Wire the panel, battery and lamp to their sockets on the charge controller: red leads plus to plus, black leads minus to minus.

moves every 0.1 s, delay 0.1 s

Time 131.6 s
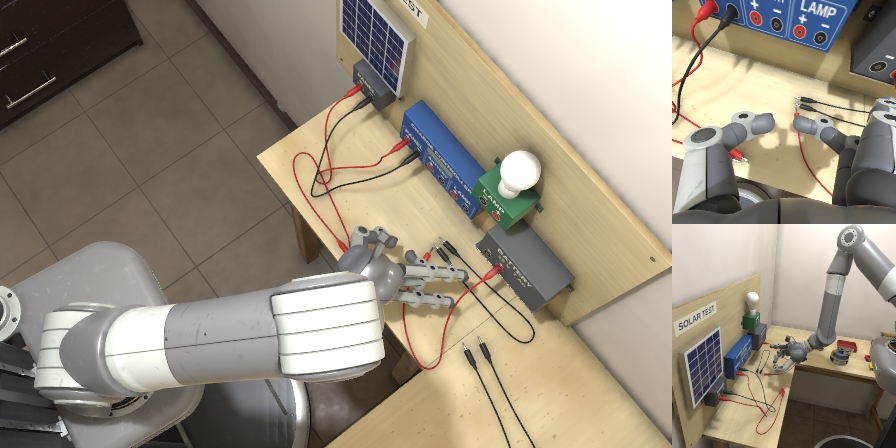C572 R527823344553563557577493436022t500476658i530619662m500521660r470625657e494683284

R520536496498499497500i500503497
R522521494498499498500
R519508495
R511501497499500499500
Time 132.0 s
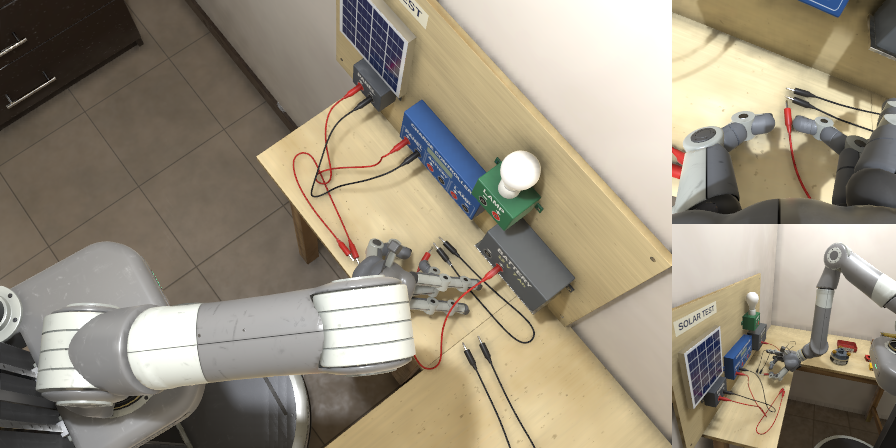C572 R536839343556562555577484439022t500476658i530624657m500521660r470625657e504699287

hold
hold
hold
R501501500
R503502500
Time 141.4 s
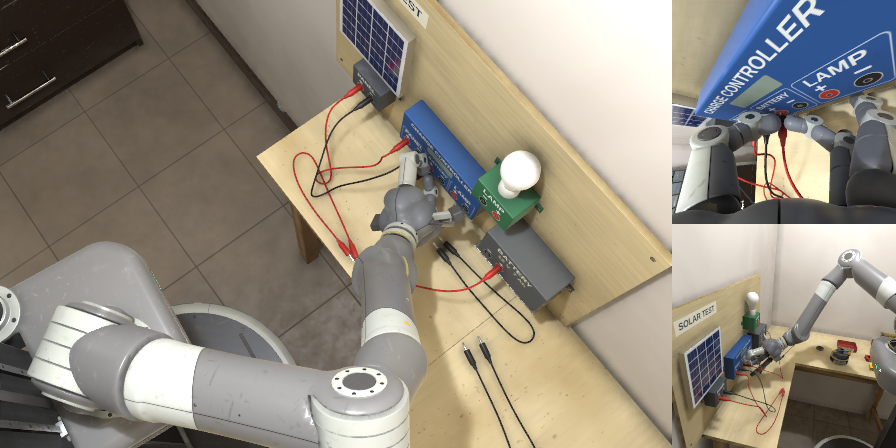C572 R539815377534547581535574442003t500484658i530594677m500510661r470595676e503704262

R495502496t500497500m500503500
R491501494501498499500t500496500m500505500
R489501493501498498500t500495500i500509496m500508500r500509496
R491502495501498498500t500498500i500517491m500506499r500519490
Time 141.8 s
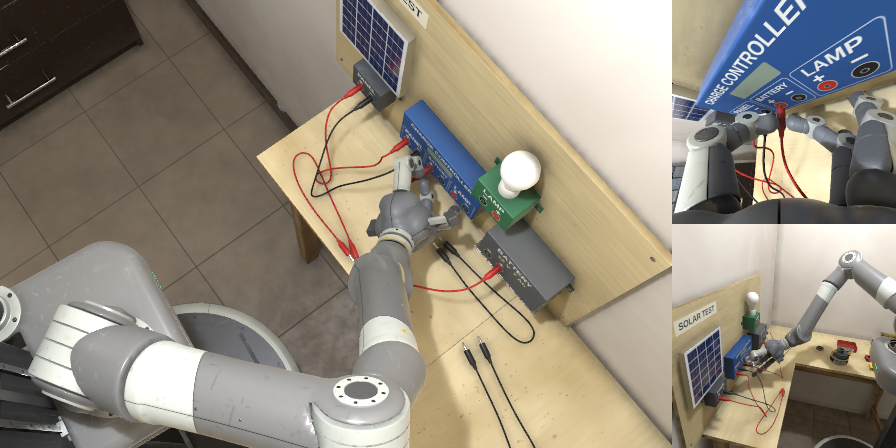C572 R537815375533546582537574444008t500481658i530594677m500513661r470595676e502705259

R493503498t500501500i500517490m500503499r500519489
R495504501i500515490r500514490
R497503503i500513490r500510492
Ri500511491r500509492
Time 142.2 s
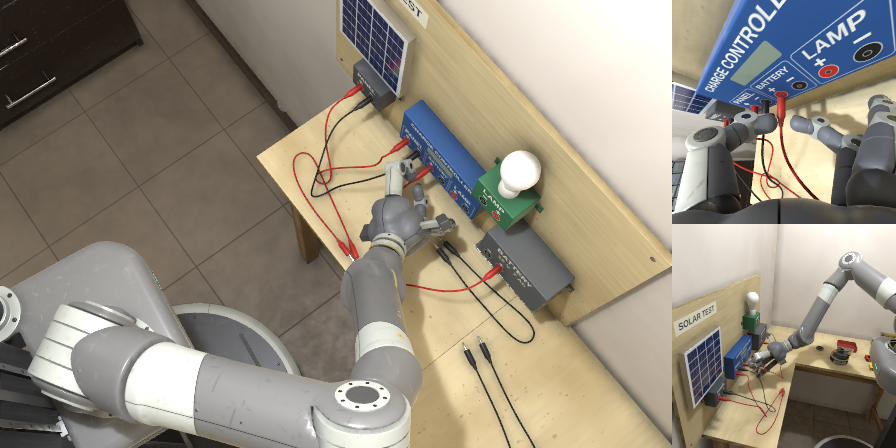C572 R533817374532545583539574445015t500480658i530613667m500518660r470614665e503706258

Rr500507494
Ri500504496
R500500500
Rt500504500m500495500r500501499
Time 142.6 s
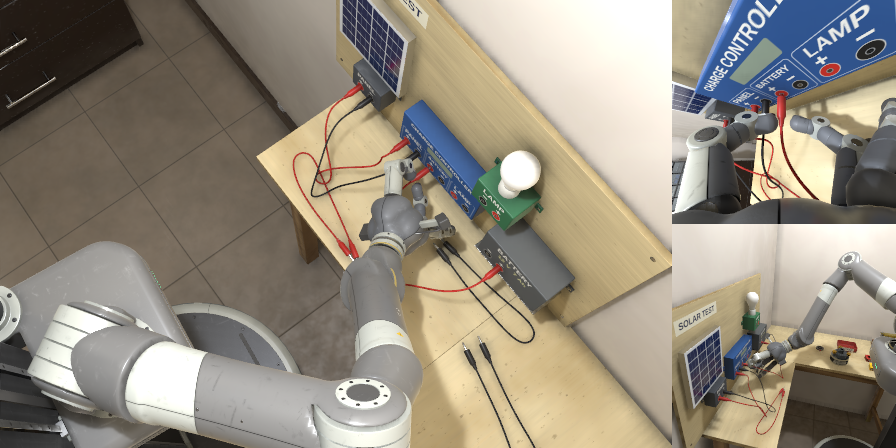C572 R533817375532545583539574445014t500480658i530623658m500518660r470624658e503706259

Rt500505500
Rt500505500i500501500m500494500
Rt500499500m500494500
Rm500494499
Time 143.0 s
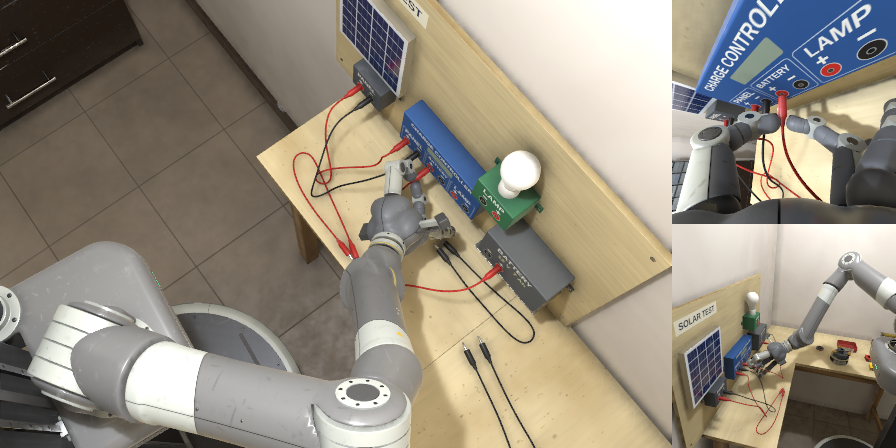C572 R533817375532545583540574445005t500483659i530626656m500512661r470624657e503706259

Rt500502498i500499501m500497498
Rt500509495i500497503m500489492r500496504
Rt500517490i500494505m500478484r500494505
Rt500521486i500491508m500471476r500493506
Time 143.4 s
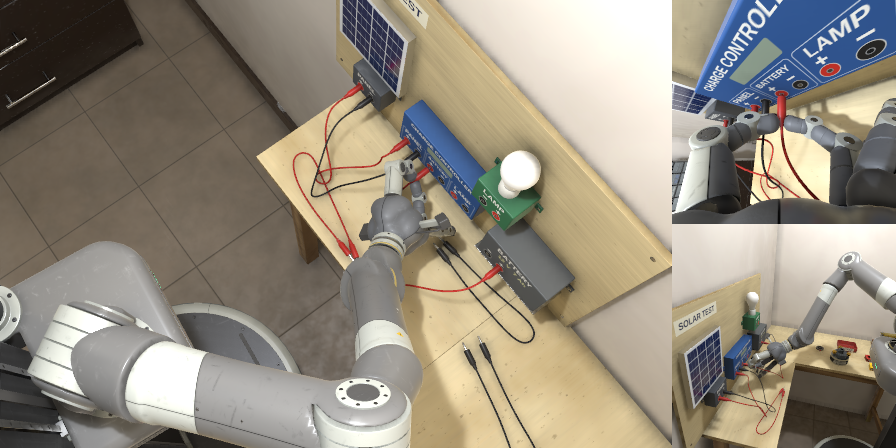C572 R533817375532545583539574445004t500483658i530624657m500509660r470624657e503706259

Rt500522485m500469475r500492506
Rt500523485i500492506r500492506
R502500501i500492506r500492506
R503500502500500500500i500492505m500468475r500492505
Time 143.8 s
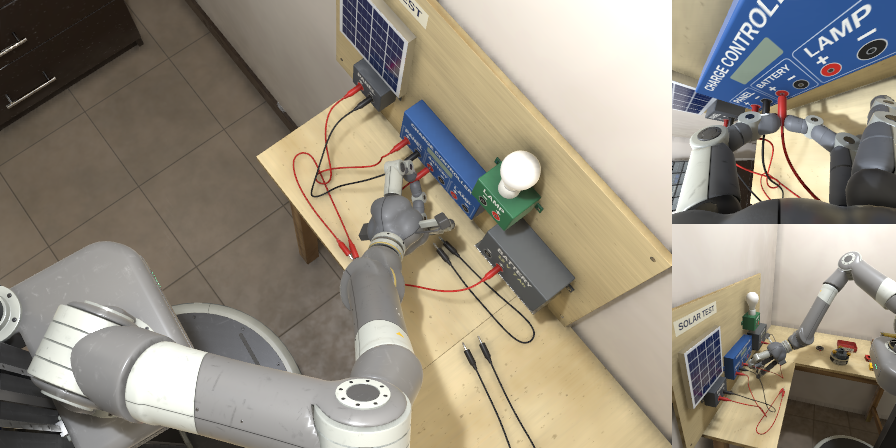C572 R533817375532545584540574445003t500484659i530614666m500510660r470613666e503706259

R505501503i500494504r500492505
R507501505r500492505
R509500506i500495503r500492505
R510500507
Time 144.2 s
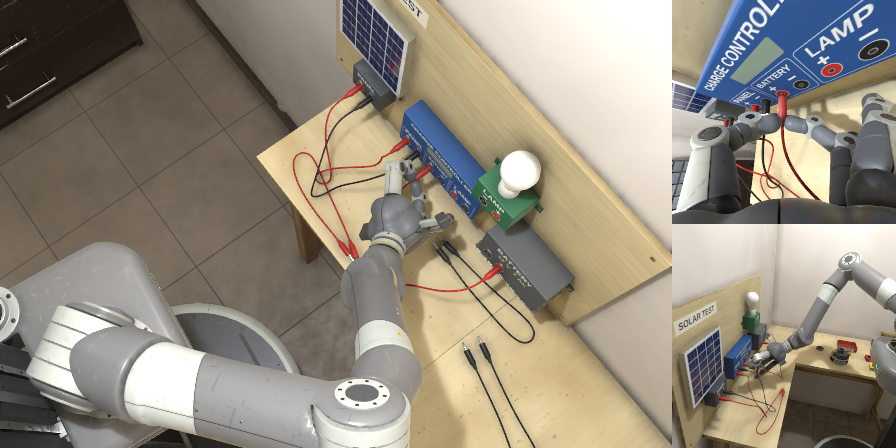C572 R533817375532544584540574446003t500484658i530607671m500510660r470604672e503707259

R511500507
R509501506500500500500
Ri500498501r500499500
hold
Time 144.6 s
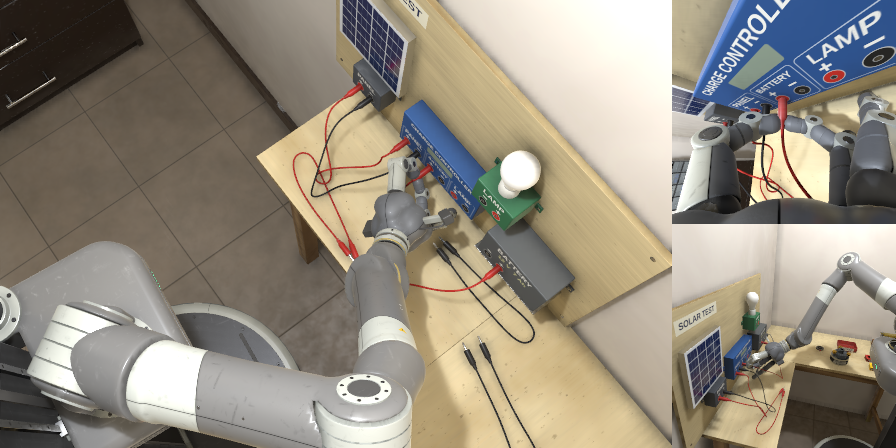C572 R534817377532544584540574446001t500485658i530603673m500509660r470599675e503707260

hold
Ri500498501r500497501
hold
Rr500497501
R504500501t500519488i500502499m500473480r500502499
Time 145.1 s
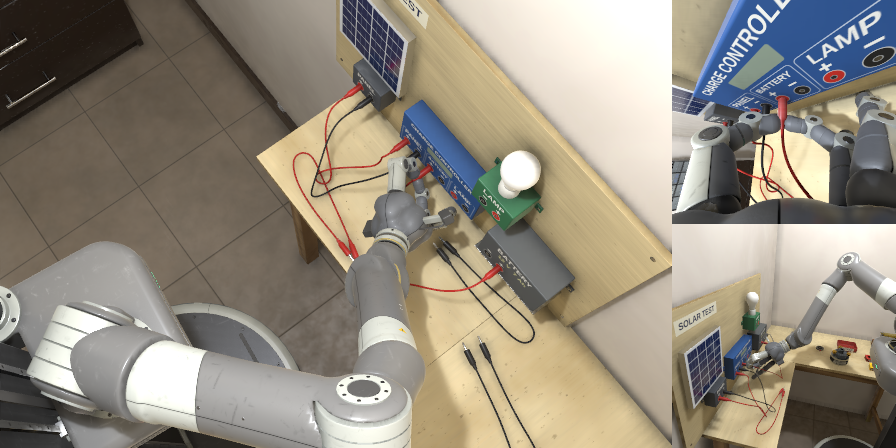C572 R534817377532545584540574446001t500485658i530600674m500509660r470596676e504707260

R500501499t500508494i500512492m500488491r500515492e500503497
R499501498t500496499i500515490m500506499r500526484
Rt500492500i500520485m500512500r500522485
Rt500492500i500515489m500514501r500515489
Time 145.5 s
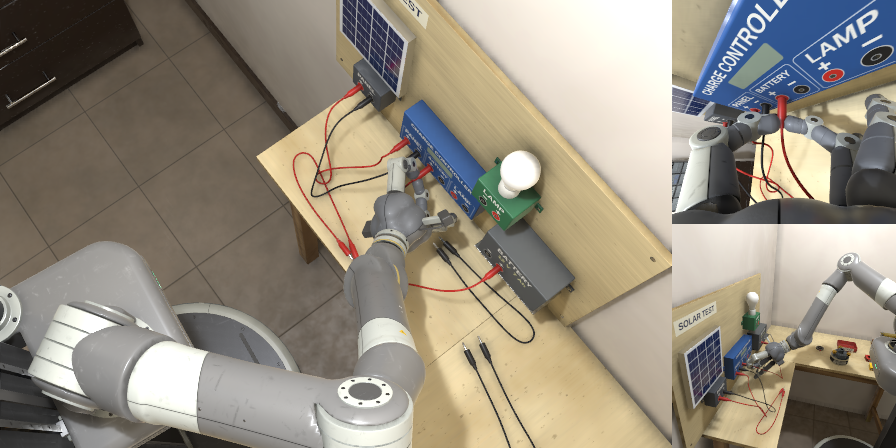C572 R534817376532544584540574446005t500482657i530612667m500511659r470615665e503708259

Rt500493501m500509501r500507494
R494497494t500497500m500503500
R486492484499499498500t500499500
R479481476499498497500t500501500e484476483
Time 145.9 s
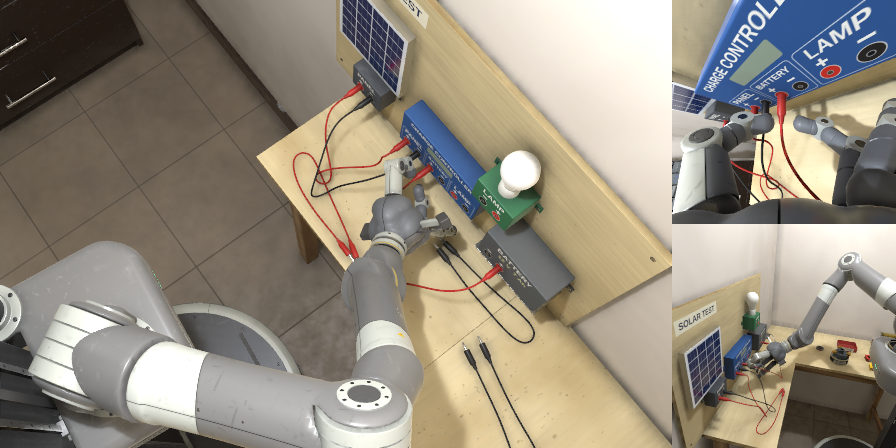C572 R533817374532545584540573445023t500476658i530625657m500522660r470624657e503707259

R475470475499498497500e477467479
R480467471497497495500e471462478
R489469465495495492500
R501478462494493489500
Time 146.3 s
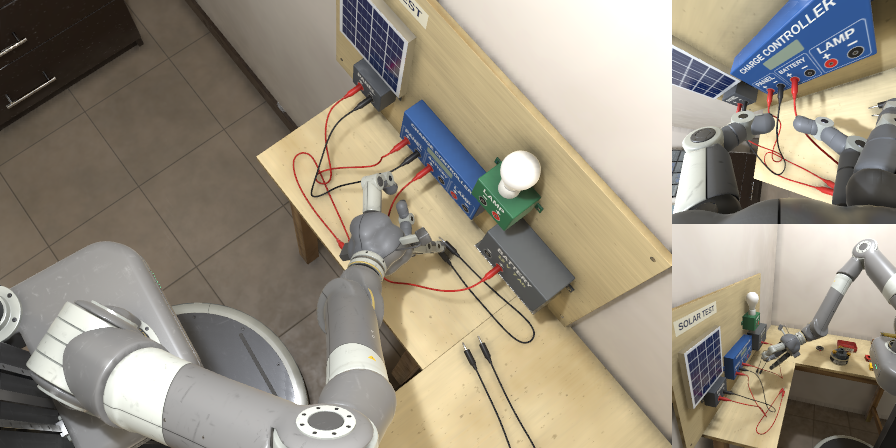C572 R523804362533546583547568444022t500476658i530625657m500522660r470624657e493693251

R511488460493492486500e474485474
R519496460492492485500e480494475
R522501460492493486500e484498479
R522506460492493486500e488501482
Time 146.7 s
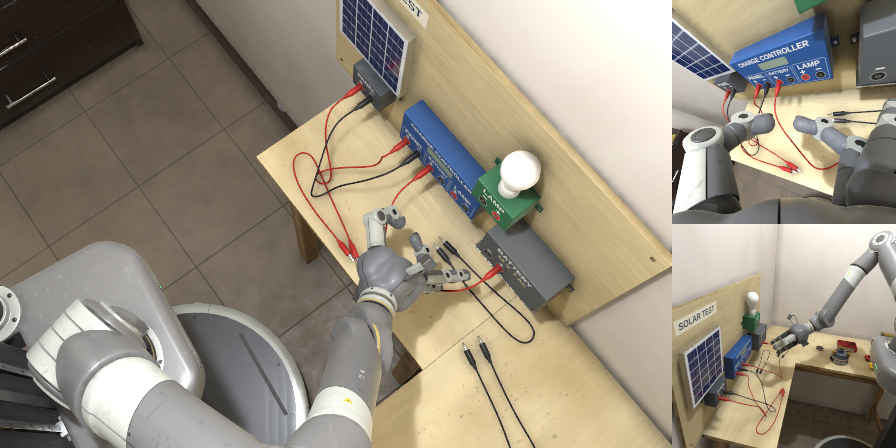C572 R527800346533548581564552443022t500477658i530625657m500522660r470624657e481684241

R523510460492493486500e492504485
R524514459491492487500e496507488
R525518459491492487500e500508491
R524520458491491488500e503510494
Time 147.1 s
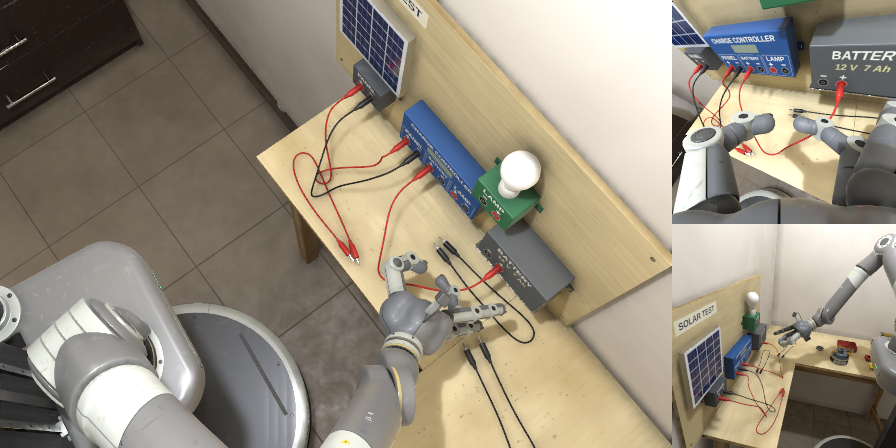C572 R539805325535552578581526447022t500477658i530625657m500522660r470624657e477685234

R523520459491489489500
R523520459491488490500
R522520461492488490500
R521524464492488490500
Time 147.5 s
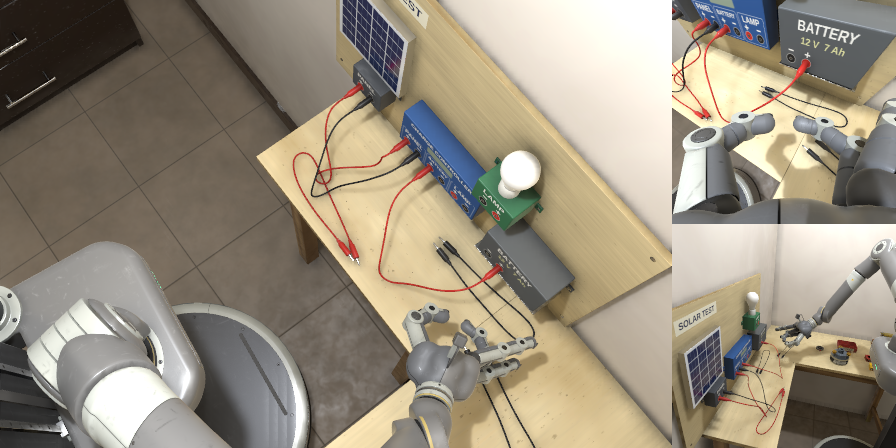C572 R549814307531557577591505460022t500477658i530625657m500522660r470624657e479690232

R521530468492488490500
R518536477493489491500
R514541487494491493500
R509538496496494495500
